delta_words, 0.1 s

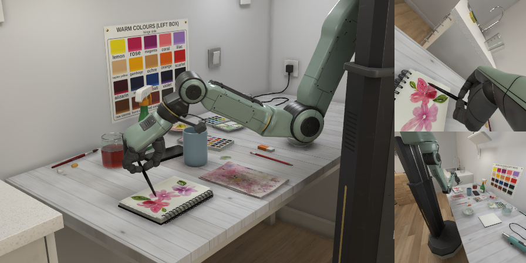R -160 463 1105, -17 94 30, -88 0 -48, 0, tips 22 43 128, 25 64 131, 8 53 82, -14 49 73. Base. Camera 557, -1 31 95, 100 2 0

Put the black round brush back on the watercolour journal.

R right 2 down 2 tipnear 1 cw 1 tipright 1t500502500i500497499m500500500r500500500 B500500500
